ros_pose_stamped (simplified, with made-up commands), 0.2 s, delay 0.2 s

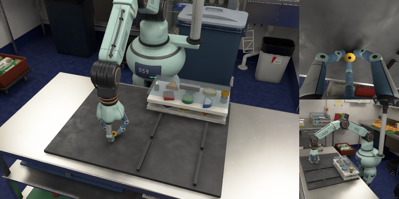R 638 39 30, -1 0 -100, 30 96 0, 24, tips 0 -19 146, 18 10 146, -18 10 147. Base. Camera 1255 361 711, -76 -23 -61, -29 96 0
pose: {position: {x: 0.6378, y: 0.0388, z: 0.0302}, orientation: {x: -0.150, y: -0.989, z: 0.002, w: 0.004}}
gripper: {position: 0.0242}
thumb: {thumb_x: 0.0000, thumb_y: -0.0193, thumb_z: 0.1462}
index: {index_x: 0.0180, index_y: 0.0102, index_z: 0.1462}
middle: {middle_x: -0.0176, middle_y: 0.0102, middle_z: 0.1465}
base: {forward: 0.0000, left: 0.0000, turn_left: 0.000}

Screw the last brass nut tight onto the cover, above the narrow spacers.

pose: {position: {x: 0.6294, y: 0.0419, z: 0.0431}, orientation: {x: -0.133, y: -0.991, z: 0.002, w: 0.004}}
gripper: {position: 0.0085}
thumb: {thumb_x: 0.0000, thumb_y: -0.0082, thumb_z: 0.1416}
index: {index_x: 0.0044, index_y: 0.0024, index_z: 0.1395}
middle: {middle_x: -0.0040, middle_y: 0.0023, middle_z: 0.1398}
